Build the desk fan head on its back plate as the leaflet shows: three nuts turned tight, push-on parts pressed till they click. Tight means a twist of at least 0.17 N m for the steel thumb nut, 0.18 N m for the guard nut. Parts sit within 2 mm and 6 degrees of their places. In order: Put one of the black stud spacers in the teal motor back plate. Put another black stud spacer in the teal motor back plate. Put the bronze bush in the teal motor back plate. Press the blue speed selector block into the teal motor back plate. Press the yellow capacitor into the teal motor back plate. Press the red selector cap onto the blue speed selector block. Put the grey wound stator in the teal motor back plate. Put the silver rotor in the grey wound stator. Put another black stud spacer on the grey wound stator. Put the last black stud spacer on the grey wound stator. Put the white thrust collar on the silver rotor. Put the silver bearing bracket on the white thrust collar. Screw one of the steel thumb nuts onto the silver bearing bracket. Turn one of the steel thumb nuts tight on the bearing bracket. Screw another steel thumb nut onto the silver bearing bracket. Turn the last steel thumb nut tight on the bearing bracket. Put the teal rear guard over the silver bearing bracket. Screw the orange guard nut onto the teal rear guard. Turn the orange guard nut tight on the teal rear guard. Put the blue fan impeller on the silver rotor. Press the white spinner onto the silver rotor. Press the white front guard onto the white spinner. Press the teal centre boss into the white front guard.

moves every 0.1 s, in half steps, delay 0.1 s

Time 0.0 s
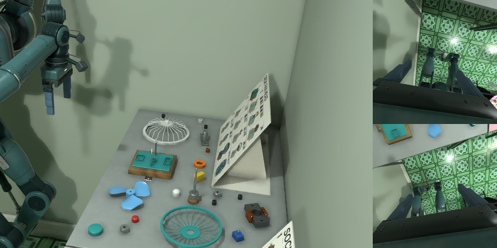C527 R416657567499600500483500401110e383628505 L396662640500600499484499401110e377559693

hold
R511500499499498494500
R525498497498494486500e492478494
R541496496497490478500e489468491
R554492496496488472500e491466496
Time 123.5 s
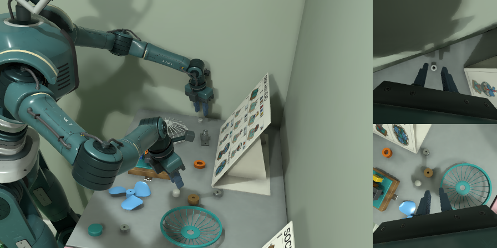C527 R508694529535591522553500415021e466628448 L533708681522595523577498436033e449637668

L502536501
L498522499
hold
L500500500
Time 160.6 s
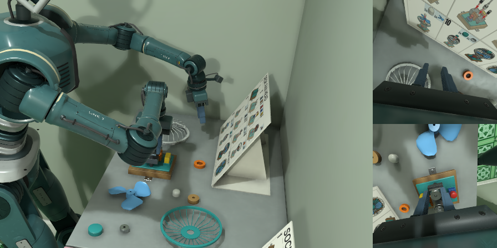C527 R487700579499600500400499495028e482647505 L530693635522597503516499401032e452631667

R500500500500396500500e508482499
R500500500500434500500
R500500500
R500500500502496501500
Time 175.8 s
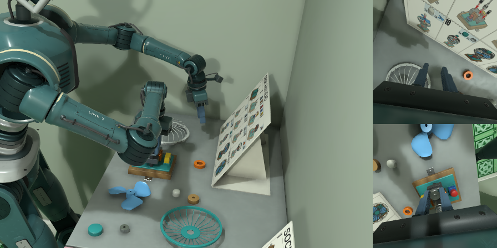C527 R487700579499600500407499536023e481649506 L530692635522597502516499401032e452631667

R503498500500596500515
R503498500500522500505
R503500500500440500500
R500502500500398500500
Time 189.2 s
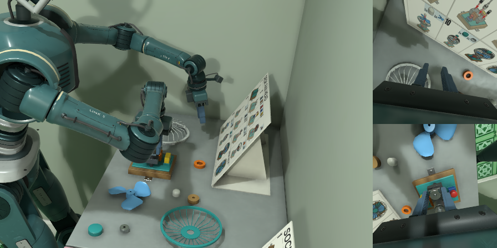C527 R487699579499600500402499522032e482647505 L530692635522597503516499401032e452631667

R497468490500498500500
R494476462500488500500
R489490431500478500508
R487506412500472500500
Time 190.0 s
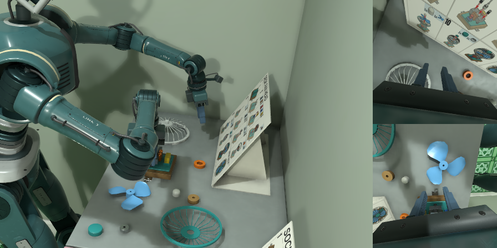C527 R482698551499600500400499491040e479644477 L530692635522597502516499401032e451631667

R483520401500468500500
R484520399499468502500
R484520399497468500500
R484520399498468499500
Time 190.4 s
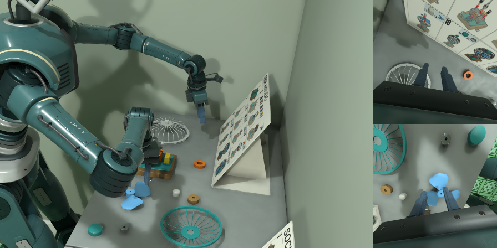C527 R479702533499600500404499471040e472641461 L530692635522597502516499401032e451631667

R482520398500468500500
R484522402500468500500
R485524411500470500500
R488526433499478502500
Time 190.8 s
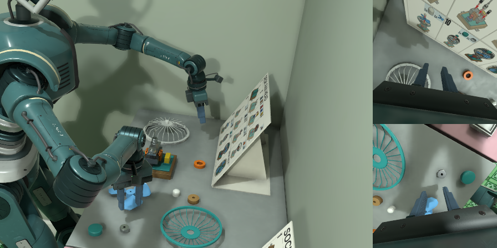C527 R474707510499600500415500447040e454634440 L530692635522597502516499401032e452631667

R493526457499486502500
R497516480
hold
hold
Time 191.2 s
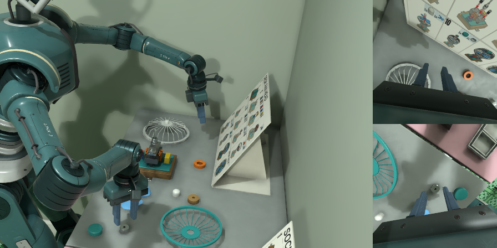C527 R473710504499600500419499442040e450633437 L530692635522597503516499401032e452631667

hold
R499520502
R499540502500502497500
R499544502
R498538499
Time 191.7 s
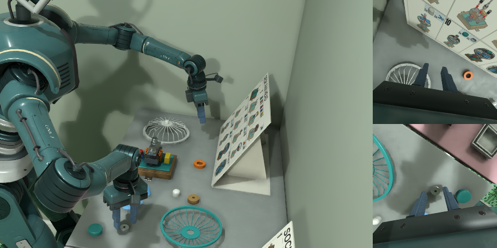C527 R473716504500600499418499443040e451636438 L530692635522597503516499401032e452631667

R499522502
hold
R500500500
R500500500500500500460
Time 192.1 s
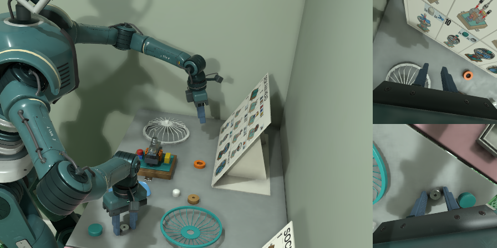C527 R473719505500600499418500443040e451637439 L530692635522597503516499401032e452631667

hold
R500500500
hold
hold
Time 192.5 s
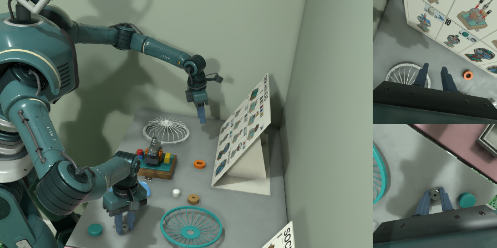C527 R473719505500600499418500443024e451637439 L530692635522597503516499401032e452631667

hold
R501492498
R502482504
R506466525
R509454550
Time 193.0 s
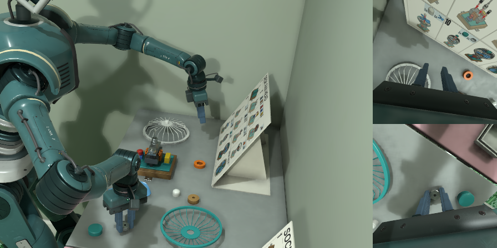C527 R474715506500600500418500443024e452636439 L530692635522597503516499401032e452631667

R512450573500498500500
R514454584
R515456589e569510568
R513458591
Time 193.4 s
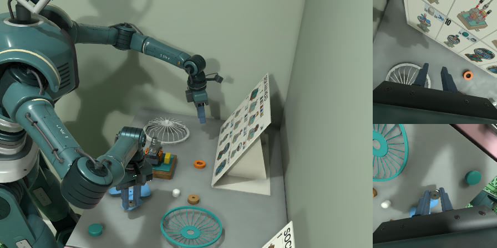C527 R476706523500600499418500442024e464639451 L530693635522597503516499401032e452631667

R515458589500498500500
R515460589
R515458589
R513458591
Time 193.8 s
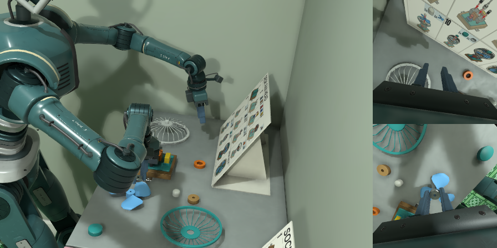C527 R479698539500600499419499441024e474640463 L530692635522597503516499401032e452631667

R513458591500498500500
R515458589
R515460589
R515458589
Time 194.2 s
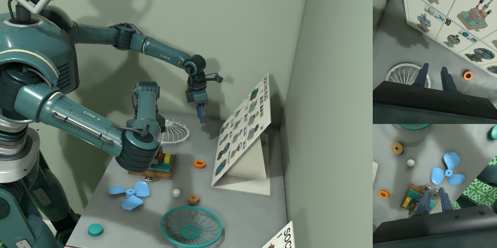C527 R483689558500600499420499441024e483639482 L530692635522597503516499401032e452631667

R515458589
R515458589
R515460589501498498500
R515462589
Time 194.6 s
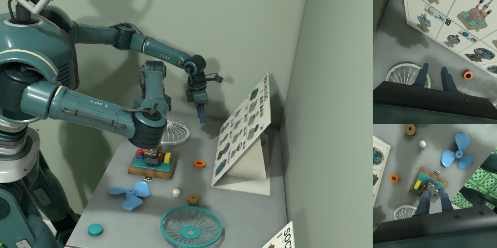C527 R486680580500600499420499440024e487633506 L530692635522597503516499401032e452631667

R513482588
R512508583500498500500
R509548557
R507576533
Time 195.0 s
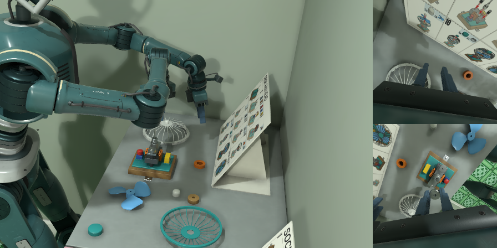C527 R489681596500600498420499439024e484631523 L530693635522597503516499401032e452631667

R503578512503500500500
R500560503
R501534498
hold
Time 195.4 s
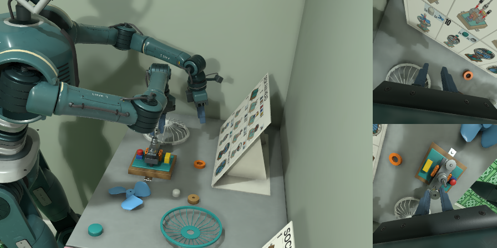C527 R489694598500600499420499440024e482637524 L530692635522597503516499401032e452631667

R500502500
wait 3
R500502500
R500506500
R500510500
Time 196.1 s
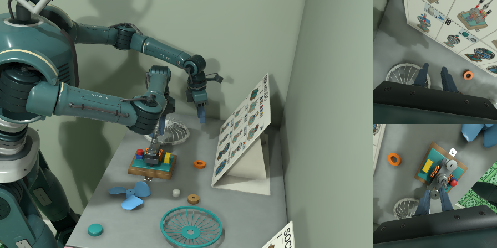C527 R489694598500600499420499439024e482637524 L530692635522597503516499401032e452631667

R500512500497502500500
R500512500
R498512499500500500500
R500512497
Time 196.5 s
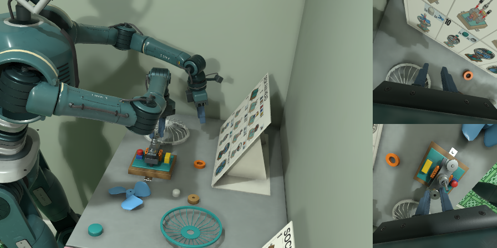C527 R489696598499600498420499440024e482638525 L530692635522597503516499401032e452631667

R500514500
R500512500
R500510500
hold
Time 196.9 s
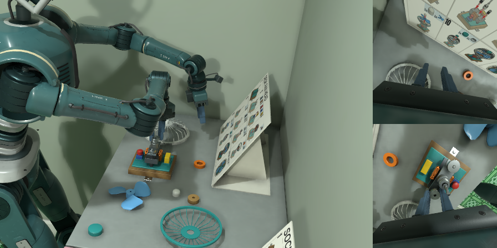C527 R489699598500600499420499440024e481639524 L530693635522597503516499401032e452631667

hold
L500500503
L497500520
L496500542
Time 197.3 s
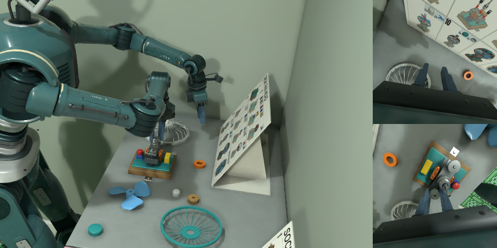C527 R489699598500600499420499440024e481639524 L530692636522597503516499401032e451631668

L492502560
L491500568
L491500561
L494500544
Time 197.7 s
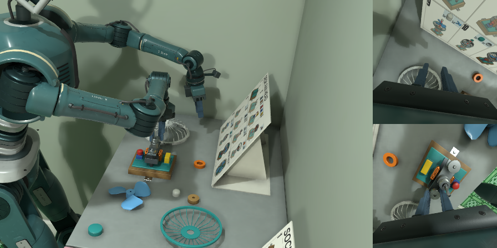C527 R489699598500600499420499440024e481639524 L528692648522597503516499401032e447630672

L497500523
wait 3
R500500500
hold
hold
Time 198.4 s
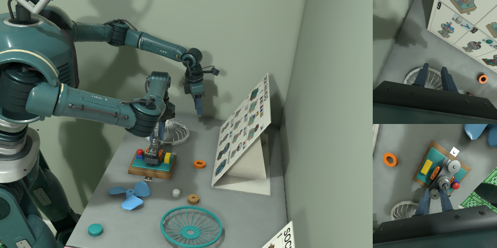C527 R489699598500600499420499440024e481639524 L528692652522597503516499401032e445630674

hold
R500502500500544500507
R500504500500590500500
R500504500500610500500
R500504500500612500500
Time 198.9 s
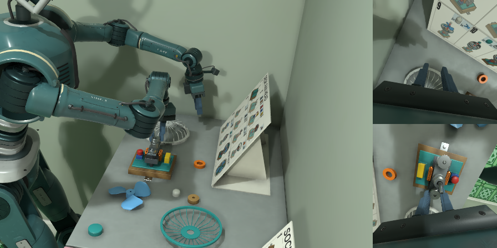C527 R489699598499600499401499487024e481641524 L528692652522597503516499401032e445630674

R500504500498610499500
R500504500500612497500e489524501
R500504500501612498500
R500504500501596498514
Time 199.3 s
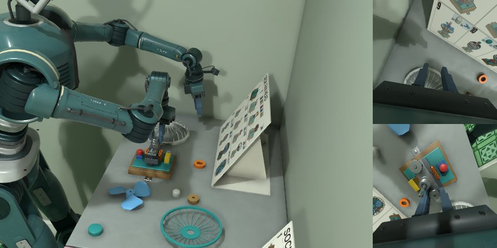C527 R489699598500600498415501553024e479644525 L528692652522597503516499401032e445630674

R500504500500522500505
R500502500499440502500
R501498498499396502500
R501498498500388500500
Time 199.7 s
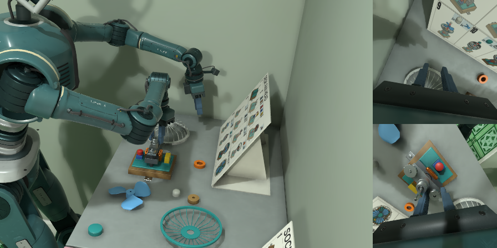C527 R489700598500600498414501552029e479645525 L528692652522597503516499401032e445630674

R500500500502386501500
R500500500500386503500e506488499
R500500500499388502500
R500500500500402500491
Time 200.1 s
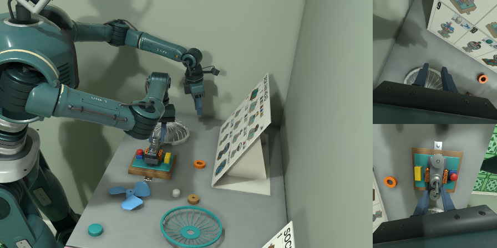C527 R489700597499600499404499473029e481641524 L528692652522597503516499401032e445630674

R499500502500478500500
R500500500500562500500
R500500500500604500500
R500500500501612498500
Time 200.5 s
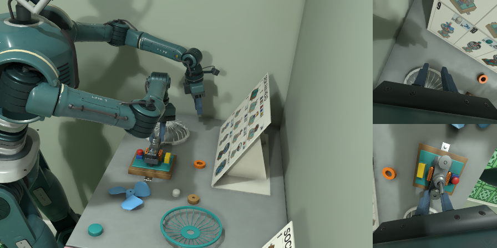C527 R489700598500600499401499484024e481641524 L528692652522597503516499401032e445630674

R500500500501614498500e490524500
R500500500500614500500
R500500500500612500500
R500500500501596498515
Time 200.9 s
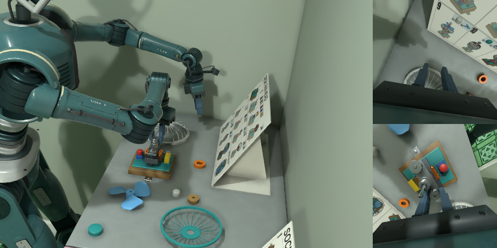C527 R489700598499600499421500561024e479645524 L528692652522597503516499401032e445630674

R500500500500522500505
R500500500500440500500
R500500500500396500500
R500500500500386500500
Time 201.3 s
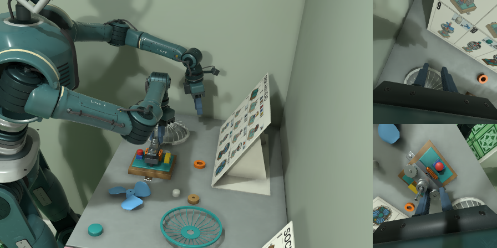C527 R489700598500600499415500552024e479645524 L528692652522597503516499401032e445630674

R500500500499388502500
R500500500499388502500e504488501
R500500500499386502500
R500500500500402500491
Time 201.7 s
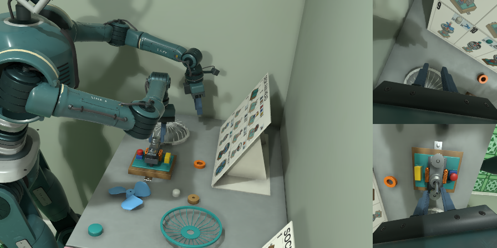C527 R489700597500600498407499463029e481640524 L528692652522597503516499401032e445630674

R500498500500478500500
R500500500500562500500
R500500500500606500500
R500500500501614498500
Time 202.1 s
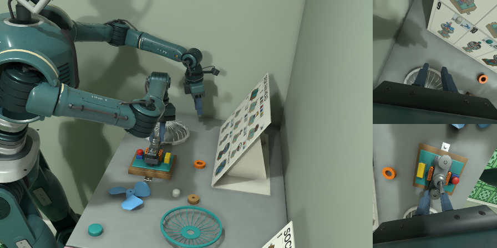C527 R489700598500600498401499484023e481641525 L528692652522597503516499401032e445630674

R500500500501614498500
R500500500501612498500e491524498
R500500500501612498500
R500500500500598500514 L500500500
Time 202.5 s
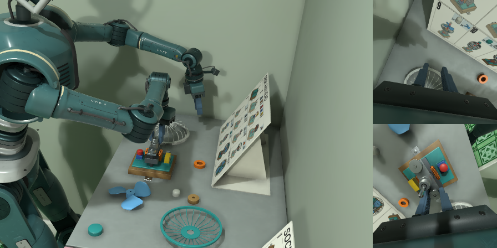C527 R489700598500600499421500561023e479645524 L528692652522597503516499401032e445630674

R500500500500522500505
R500500500500440500500
R501500498500396500500
R500500500500388500500
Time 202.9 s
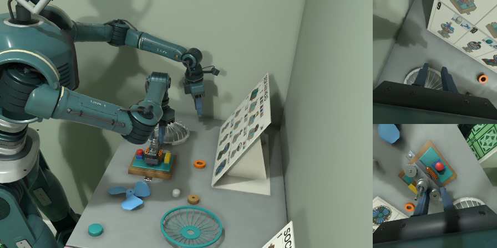C527 R489700598500600499410500543028e480644524 L528692652522597503516499401032e445630674

R500500500500386500500
R500500500499386502500e504486501
R500500500499388502500
R500500500499394502500
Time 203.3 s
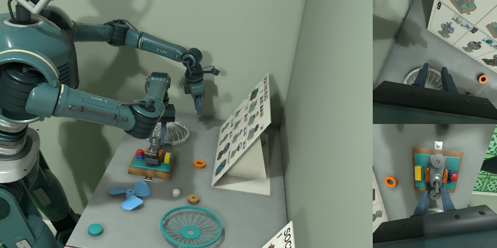C527 R489700598500600498407499463028e481640524 L528692652522597503516499401032e445630674

R500500500500432500500
hold
hold
hold
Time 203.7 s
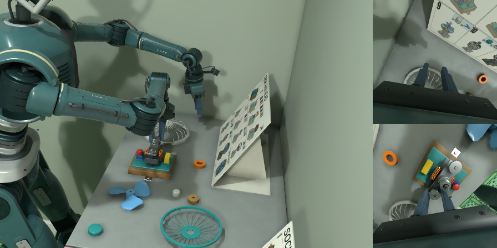C527 R489700598500600499422499437028e482639524 L528692652522597503516499401032e445630674

R500500500500546500492
R500500500500590500500
R500500500500612500500
R500500500501612498500e491524498
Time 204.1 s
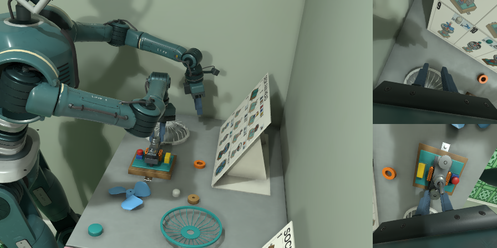C527 R489700598500600498404499473023e481640524 L528692652522597503516499401032e445630674

R500500500501614498500
R500500500501614498500
R500500500500614500500
R500498500500598500514
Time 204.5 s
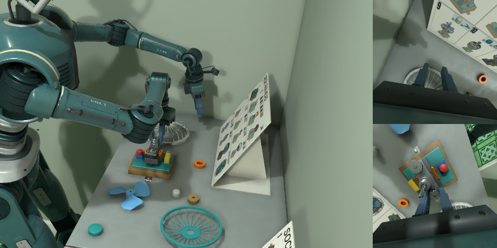C527 R489700598500600499415500553023e480644524 L528692652522597503516499401032e445630674

R500498500500522500505
R500500500500440500500
R500502500500396500500
R500500500500386500500
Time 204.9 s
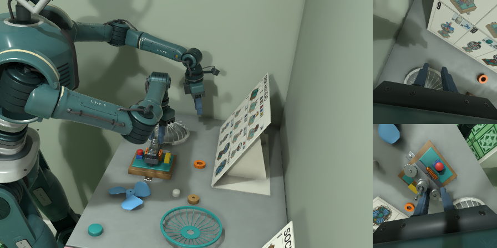C527 R489700598499600499414500552028e479645524 L528692652522597503516499401032e445630674

R500498500500388500500
R500500500499388502500e504488498
R500500500499388502500
R500500500499402502492
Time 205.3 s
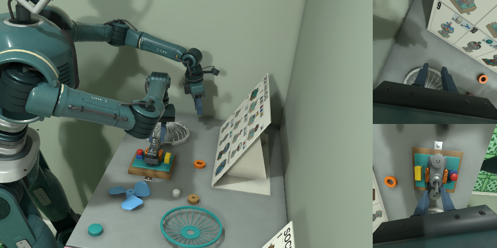C527 R489700597500600498404499473028e481641524 L528692652522597503516499401032e445630674

R500500500500478500500
R500500500501562498500
R500500500501604498500
R500500500500612500500
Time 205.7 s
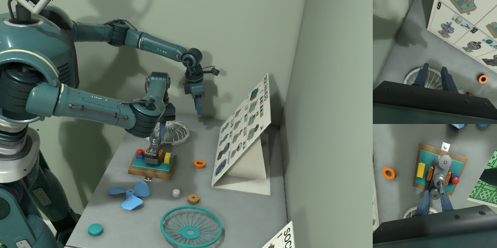C527 R489700598500600499401500484024e481641524 L528692652522597503516499401032e445630674

R500500500500612500500
R500500500501614498500e490524500
R500500500501612498500
R500500500501598498515
